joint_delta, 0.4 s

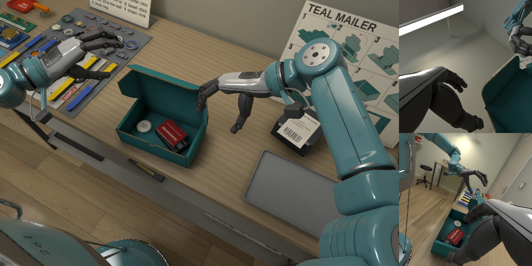R joints 83 41 -77 73 128 -79 -52, 485 -162 212, -31 19 -93, 12 98 16, 72, tips 15 3 125, 21 90 125, 4 91 125. L joints 76 61 -101 130 -43 -47 109, 499 124 240, 73 -37 -57, -48 31 -82, 71, tips 15 -5 125, 21 -92 126, 4 -90 125. Torso joints 359. Base. Camera 184 -244 652, 48 20 -86, 43 -90 4

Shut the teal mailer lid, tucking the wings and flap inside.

R485477535440537489455501t500500500i500500500m500500500 L566547532422535815574501t500501500i500503500m500499500 B500500500
